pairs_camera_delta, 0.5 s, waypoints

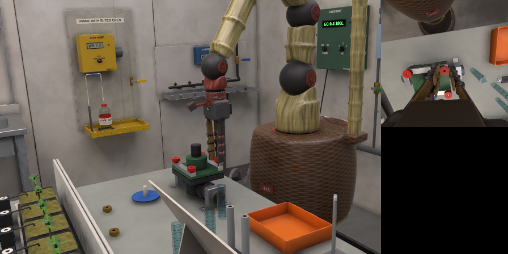R 87 87 1224, 6 97 23, 36 20 -91, 25. Camera 513, -5 -97 -23

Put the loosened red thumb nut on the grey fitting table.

position x=-13 y=-46 z=+62 rotation rx=+2.8 ry=+46.9 rz=+11.1 grip=-5
